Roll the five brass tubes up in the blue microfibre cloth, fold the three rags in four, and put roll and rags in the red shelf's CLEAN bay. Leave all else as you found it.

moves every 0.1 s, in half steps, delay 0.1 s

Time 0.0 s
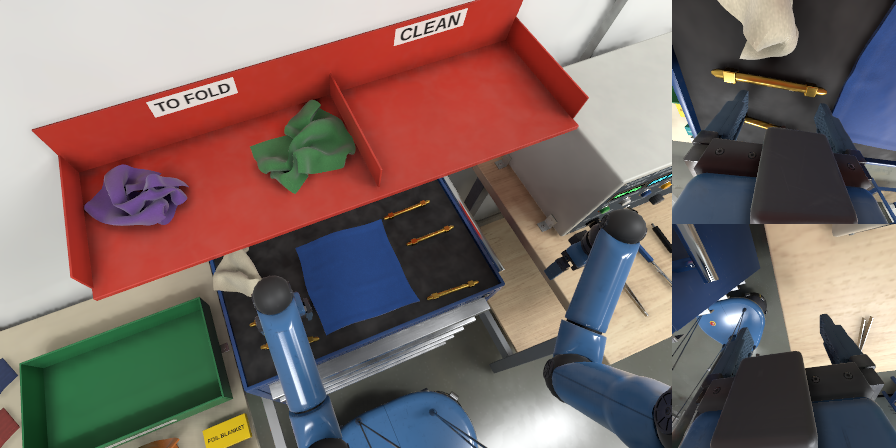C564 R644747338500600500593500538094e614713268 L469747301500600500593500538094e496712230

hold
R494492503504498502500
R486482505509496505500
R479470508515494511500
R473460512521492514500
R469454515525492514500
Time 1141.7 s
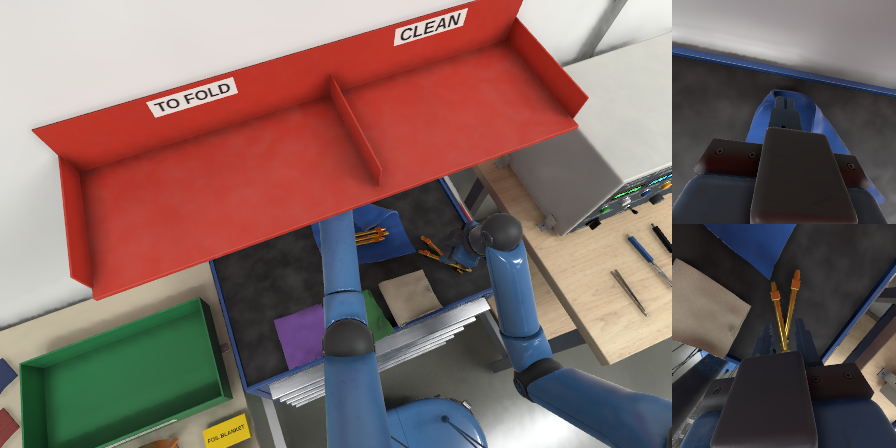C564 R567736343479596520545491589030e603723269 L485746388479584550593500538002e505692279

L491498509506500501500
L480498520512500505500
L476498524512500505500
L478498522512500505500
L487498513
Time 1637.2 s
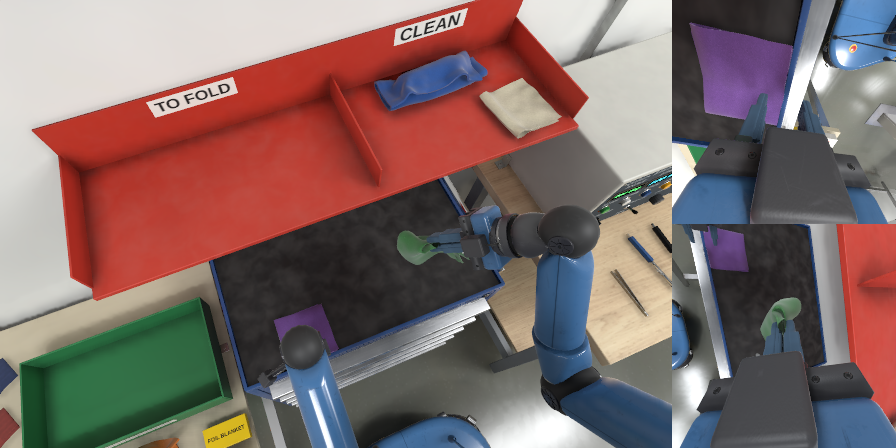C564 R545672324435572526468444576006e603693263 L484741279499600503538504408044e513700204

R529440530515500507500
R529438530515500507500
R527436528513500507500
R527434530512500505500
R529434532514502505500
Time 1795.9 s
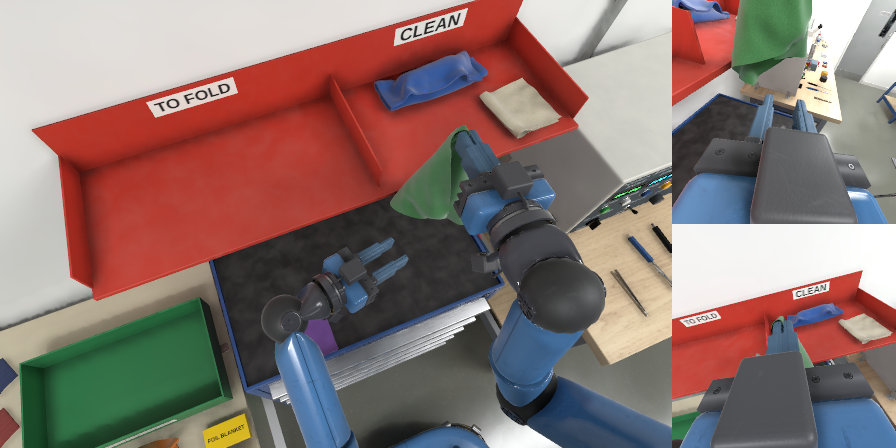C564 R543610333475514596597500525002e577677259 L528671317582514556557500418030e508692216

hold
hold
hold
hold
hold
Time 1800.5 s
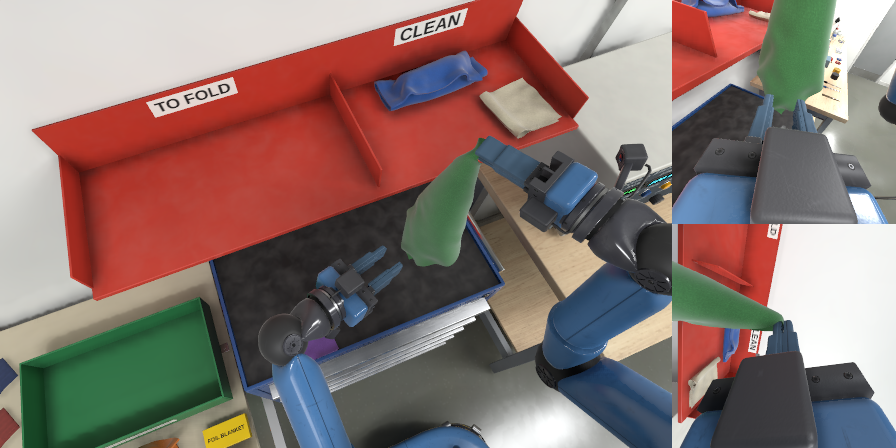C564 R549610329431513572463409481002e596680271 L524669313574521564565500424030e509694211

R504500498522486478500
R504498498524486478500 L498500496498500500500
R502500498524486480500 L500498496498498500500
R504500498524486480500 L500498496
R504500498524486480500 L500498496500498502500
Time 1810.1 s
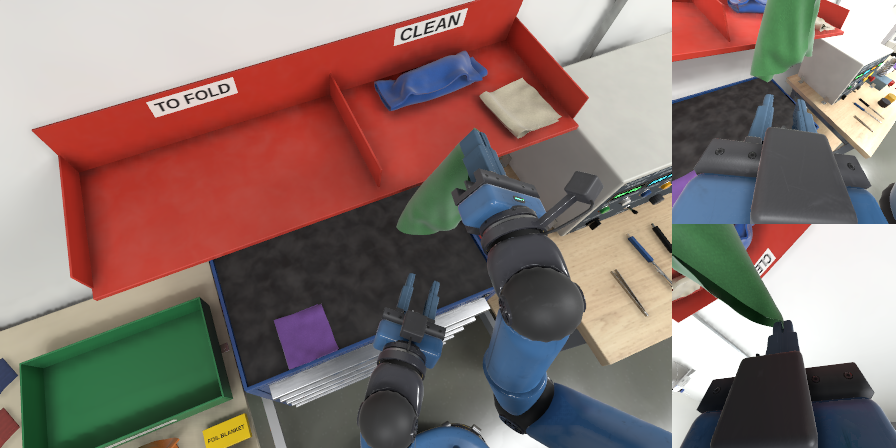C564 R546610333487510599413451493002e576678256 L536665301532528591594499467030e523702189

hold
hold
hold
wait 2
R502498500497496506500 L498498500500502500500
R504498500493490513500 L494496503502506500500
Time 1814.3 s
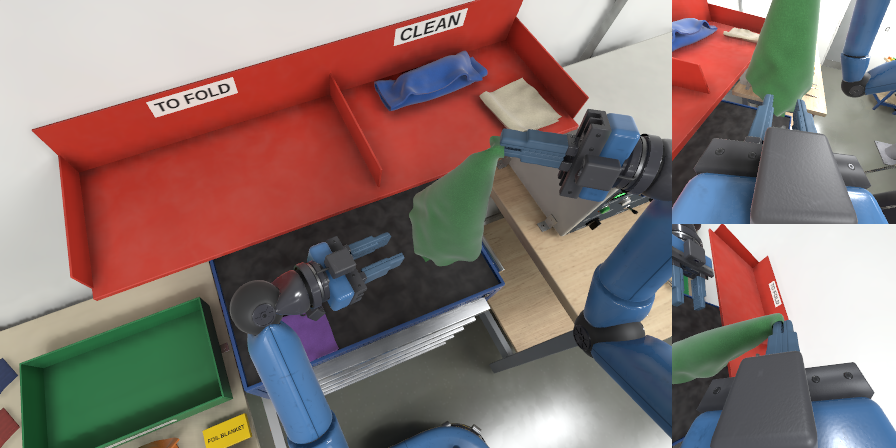C564 R552605328404509528502408539002e613674282 L523652311587520546547500412030e501685224

R505492493473480512500 L497488510500516498500
R505492493475480514500 L497486510500514500500
R507494493475480512500 L499486508502514500500
R505496493474480506500 L503488510502514498500
R503496494474478500500 L507492509500512498500
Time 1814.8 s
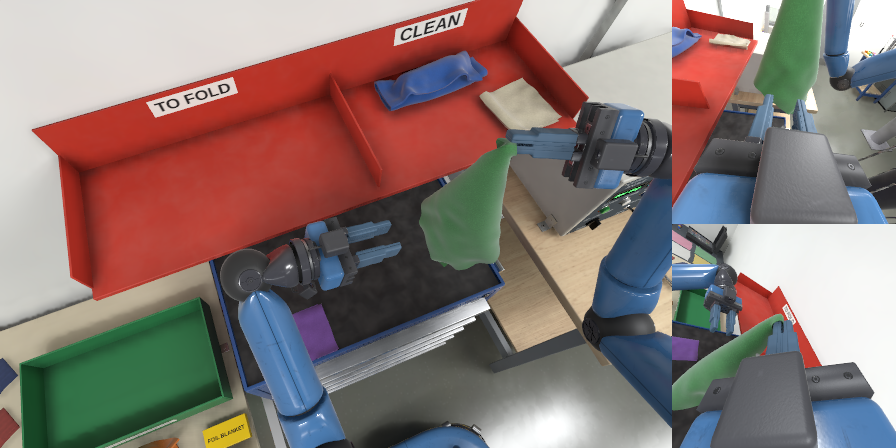C564 R554603326400502507503421561002e617672284 L523649314593518533533500406030e498677232

R503498494474478496500 L507494509500510498500
R503500494473480492500 L509494509502510498500
R503500494473480492500 L509492507500510498500
R503498494473478492500 L509492507500510498500
R501498494475478492500 L511494507500510498500
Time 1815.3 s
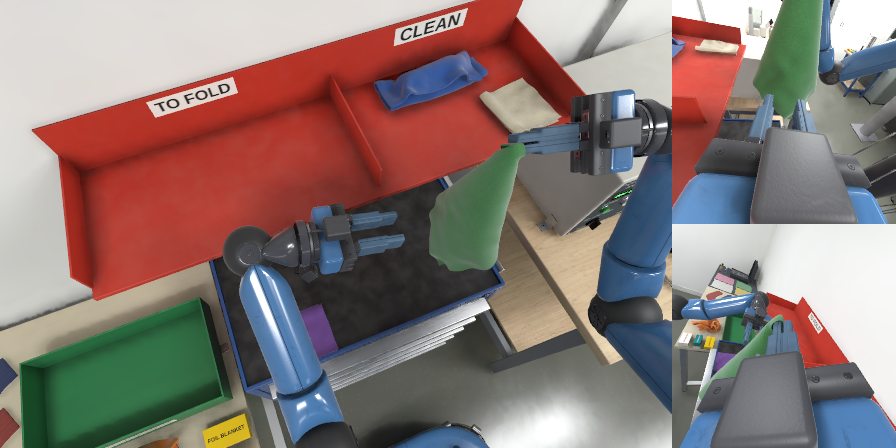C564 R555603325401505486486440579002e617667289 L525647317596516522523500403030e497672238

R501498494475478492500 L511494509500510498500
R503498494473480492500 L509494509502510498500
R503498494473480492500 L509494509502510498500
R503496494473478492500 L509494507500510498500
R505496493473478492500 L509494507500510498500
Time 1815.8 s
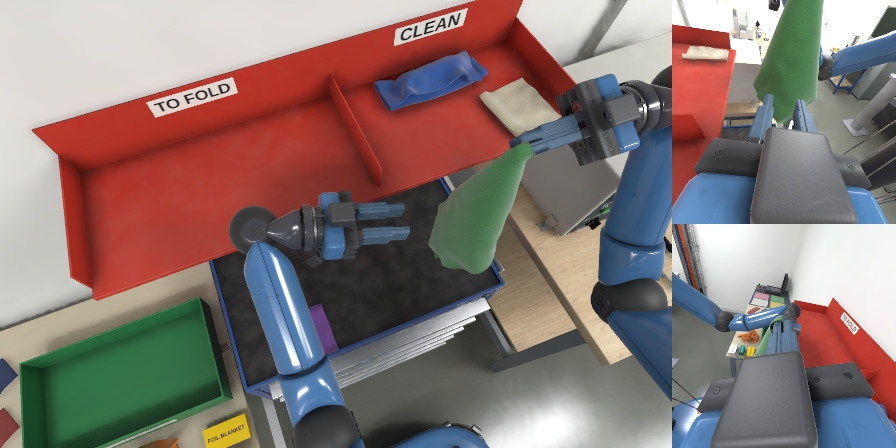C564 R556603323407505465466463586002e616660293 L528645320598513513513500401030e497666243

R505496493475478492500 L511494509500510498500
R503496494475478492500 L511494509500510498500
R504496496473480492500 L509494509500510498500
R504496496473480492500 L509494507500510498500
R504496496479482494500 L507494505500508500500
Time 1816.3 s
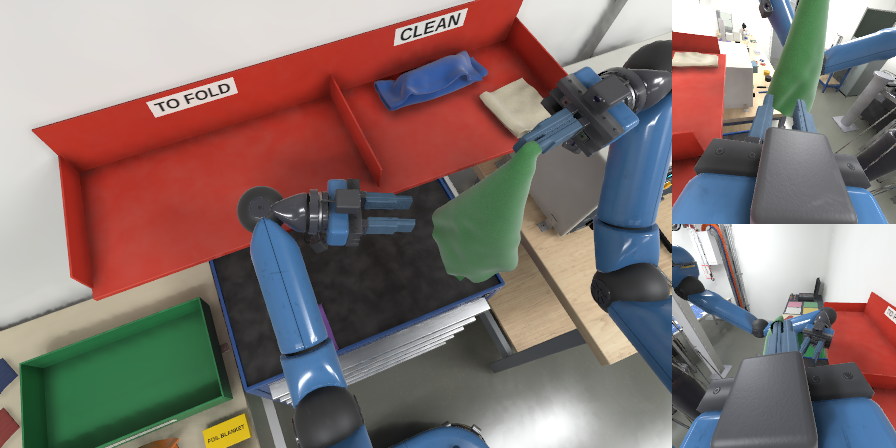C564 R557602322416501445446488583002e614655296 L530644322599511503503500400030e498658248

R504496496486488495500 L504496504502506500500
R502496496492494497500
L502498500500500500500
hold
hold
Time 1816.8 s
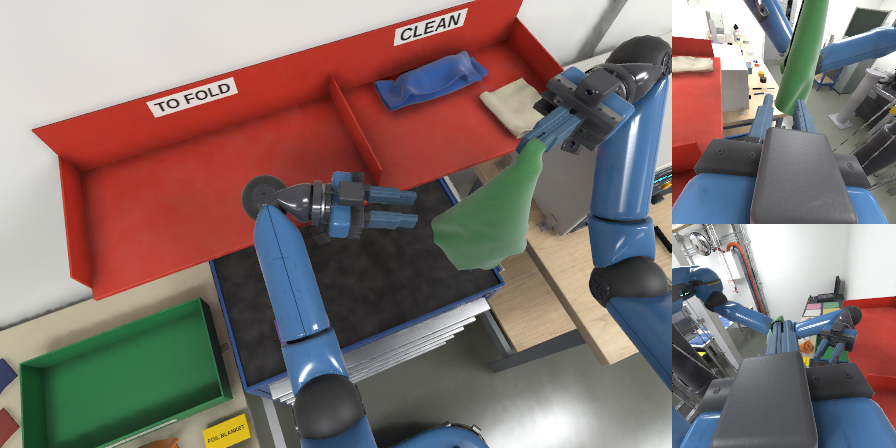C564 R558601322422496438437500578002e612653297 L531643324599511498498501400030e498654251

R500500500 L500500498
hold
hold
hold
hold
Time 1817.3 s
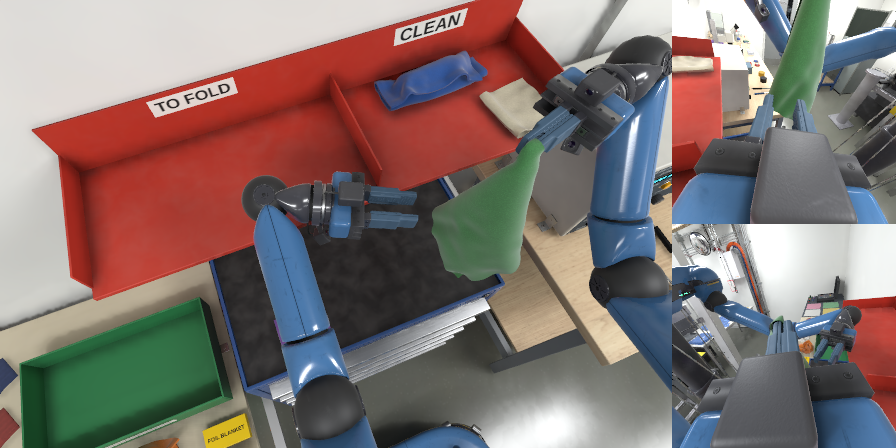C564 R558601322422496438438500578002e612653296 L531643323599511498498500400030e498654251

hold
hold
hold
hold
hold
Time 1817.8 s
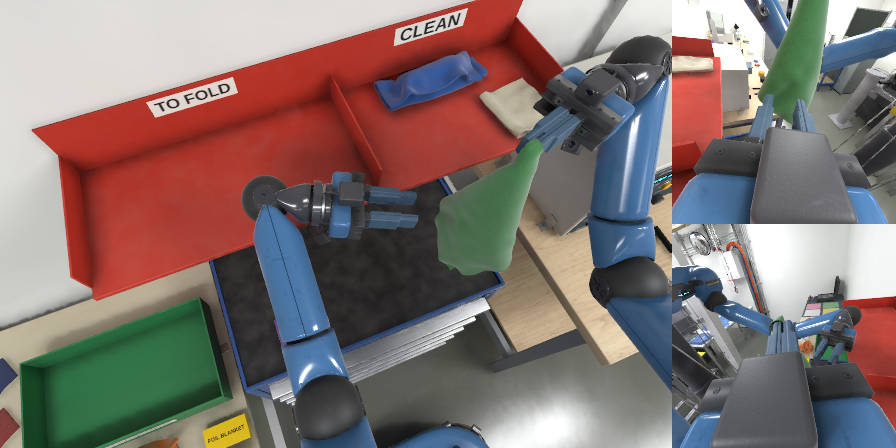C564 R558601322422497438438500578002e612653296 L531643323599511498498500400030e498654251

hold
hold
hold
hold
hold
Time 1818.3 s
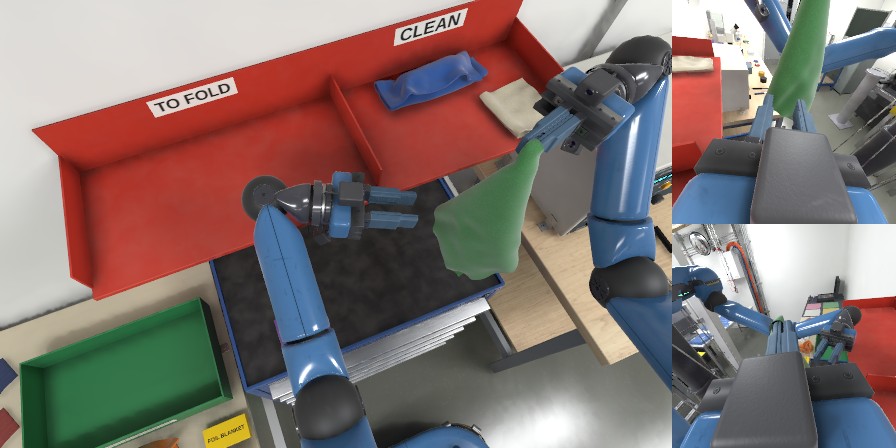C564 R558601322422497438438500578002e612653296 L531643323599511498498500400030e498654251

hold
hold
hold
hold
hold
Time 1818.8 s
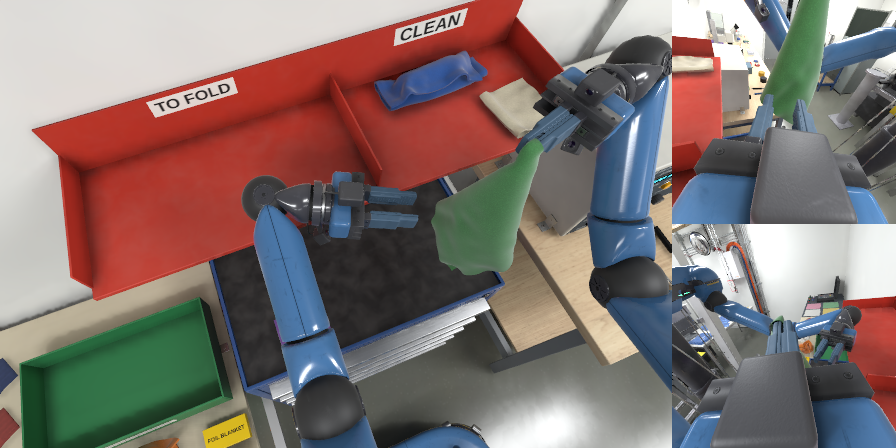C564 R558601322422497438438500578002e612653296 L531643323599511498498500400030e498654251

hold
hold
hold
hold
hold
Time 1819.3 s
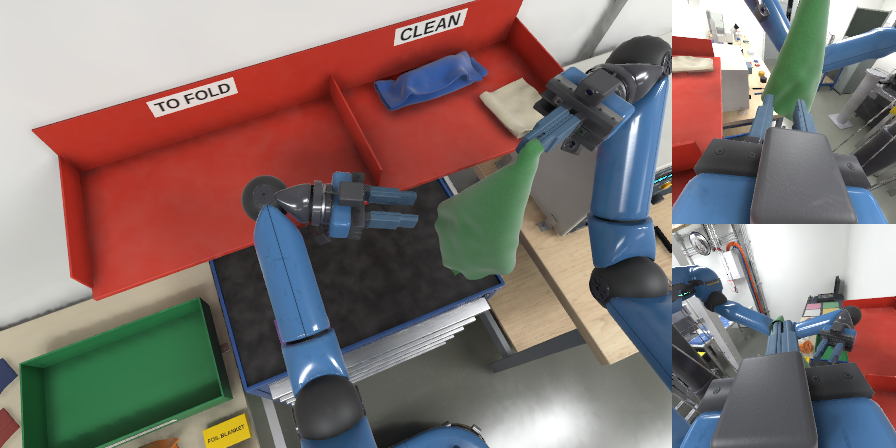C564 R558601322422497438438500578002e612653296 L531643323599511498498500400030e498654251

hold
hold
hold
hold
hold
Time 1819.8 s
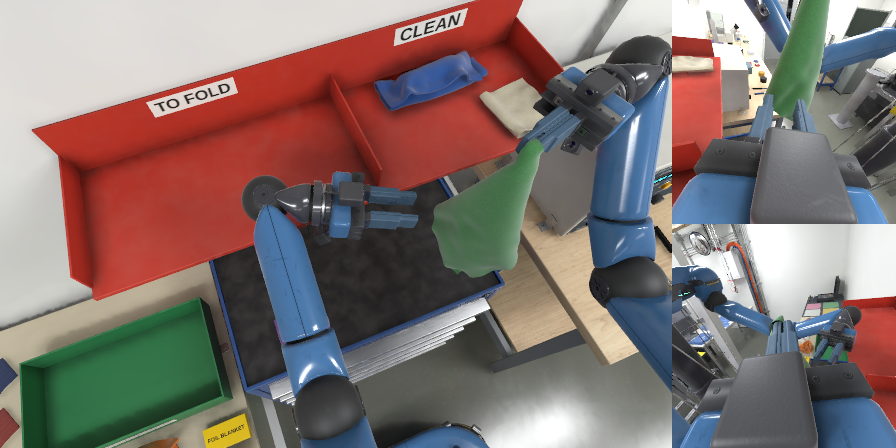C564 R558601322422497438438500578002e612653296 L531643323599511498498500400030e498654251

hold
hold
hold
hold
hold
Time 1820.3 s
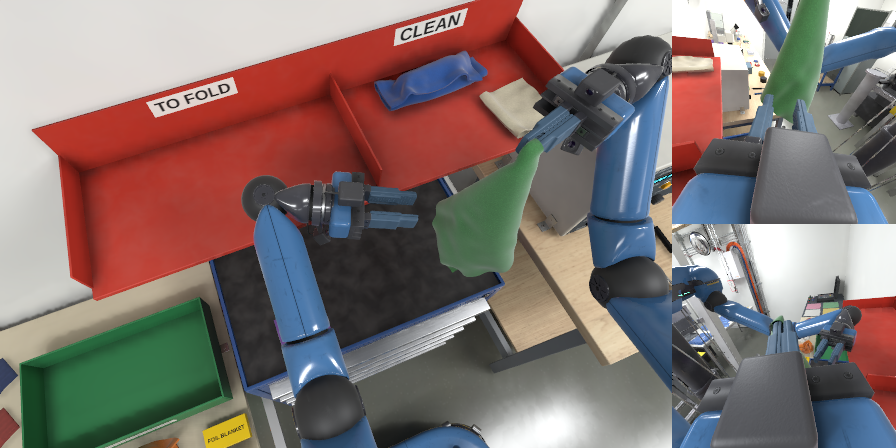C564 R558601322422497438438500578002e612653296 L531643323599511498498500400030e498654251

hold
hold
hold
hold
hold
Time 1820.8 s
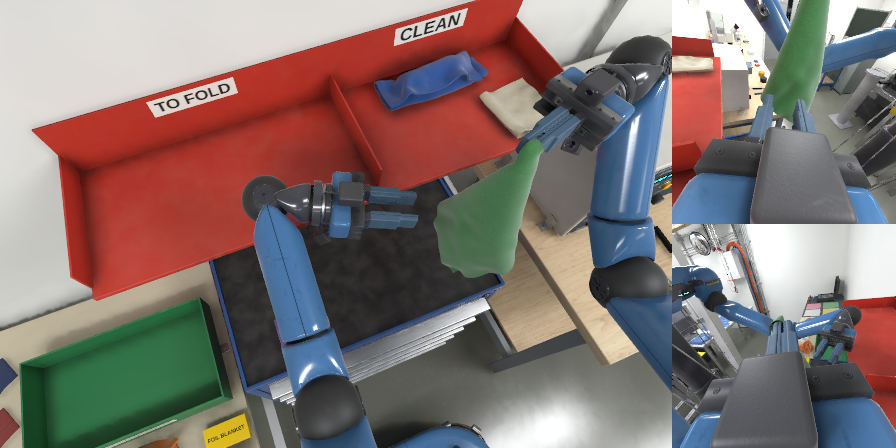C564 R558601322422497438438500578002e612653296 L531643323599511498498500400030e498654251

hold
hold
hold
hold
hold
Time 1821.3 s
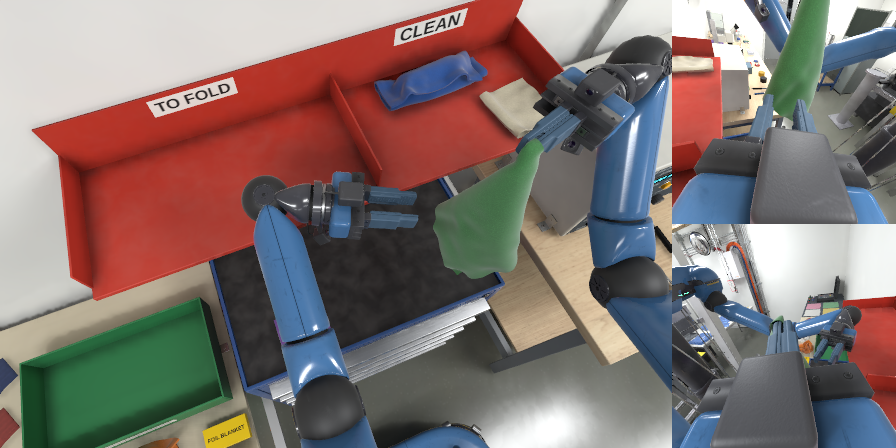C564 R558601322422497438438500578002e612653296 L531643323599511498498500400030e498654251

hold
R500504500506504501500 L496504496500496500500
R498508500514510503500 L491508491500494502500
R498512502522514504500 L487512487498490502500
R498514502530516503500 L485514485498488502500
R498516502532518503500 L482516483500488504500
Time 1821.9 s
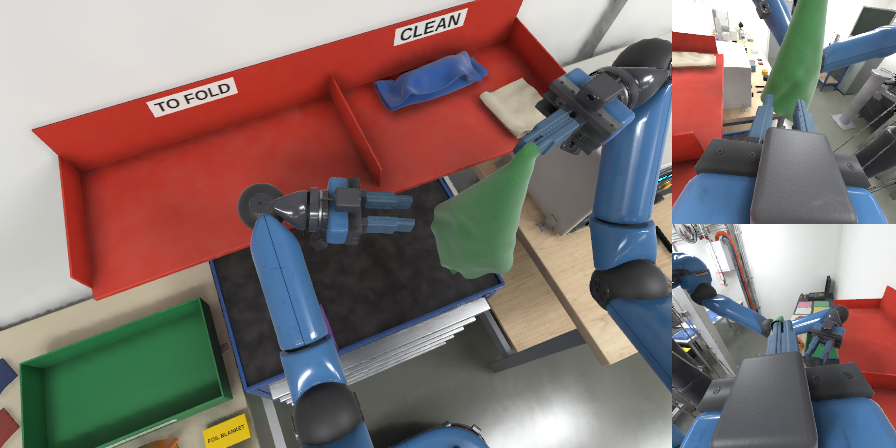C564 R557603322418501443443491582002e613655296 L530645322599512503503500400030e498659248

R498516502531518505500 L480514484500486504500
R496516504531518505500 L480516484498486502500
R496516504532518503500 L482516483498488502500
R499516506532520503500 L482516483500488504500
R499514506531520505500 L482516483500486504500
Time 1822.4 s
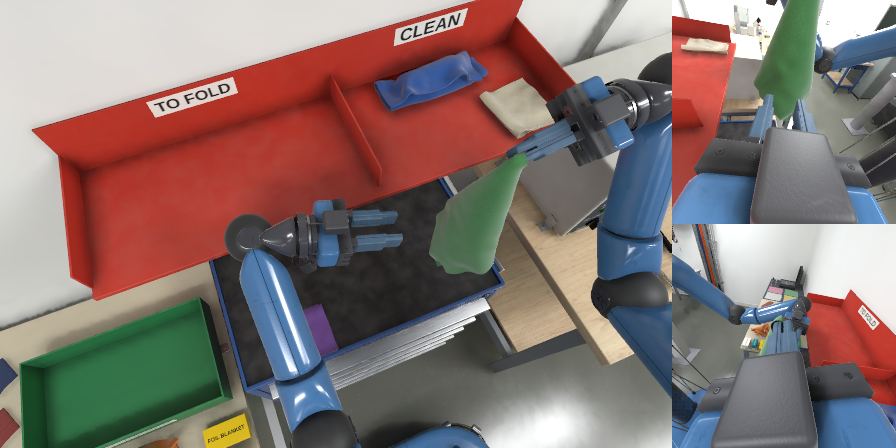C564 R557608323409513460458463583002e616659293 L524649318598515515516499401030e496669240

R498514504531518505500 L480516484498486504500
R498514504533518505500 L480516484498488504500
R498514504532518503500 L482516483500488502500
R499514506530518503500 L483516485500488502500
R499516506530518503500 L483518485498488504500
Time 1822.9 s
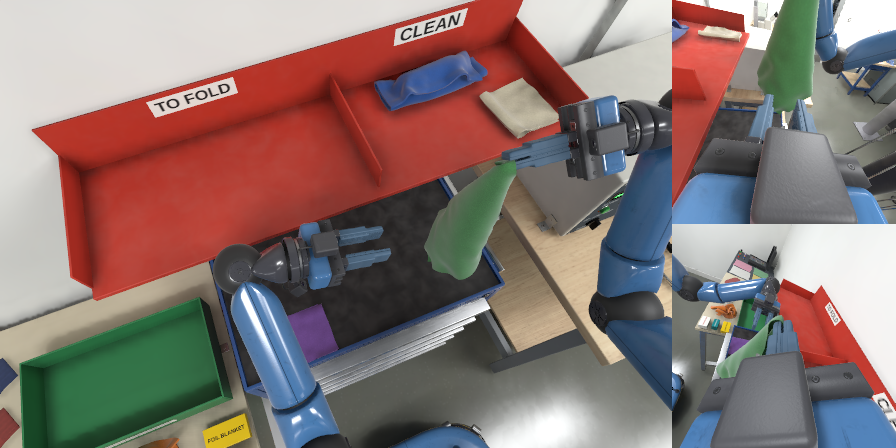C564 R556612325403518482475437573002e617666289 L519654313594519528528500404030e496677232

R498516504532516499500 L487520487498486504500
R498518504532514493500 L491522489498486504500
R496524504531512485500 L495526488498488504500
R496526504531510483500 L497528488498488504500
R496524504529510483500 L497530490498486504500
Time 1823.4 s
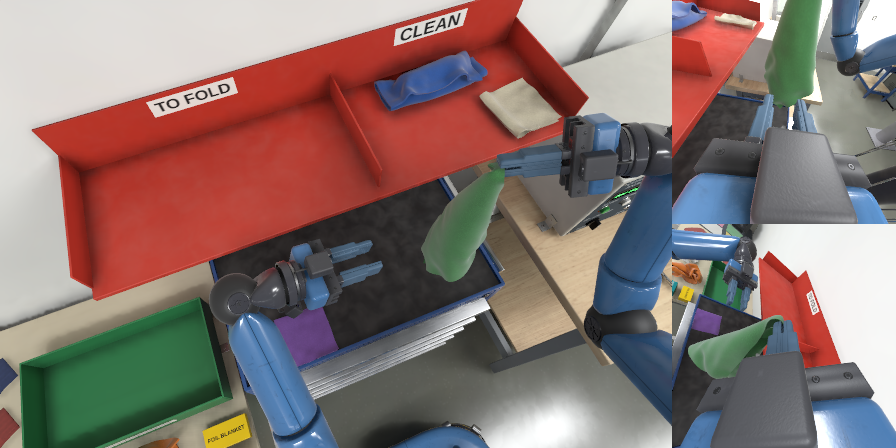C564 R556617327403524503481418554002e617672284 L516660310589523539540500408030e497683224

R496524504528512481500 L497530492498488504500
R498524504530512481500 L499528490496488504500
R498524504530512481500 L497528490496486504500
R498522504531512483500 L497528490498486502500
R498522504531510483500 L497528490498488502500
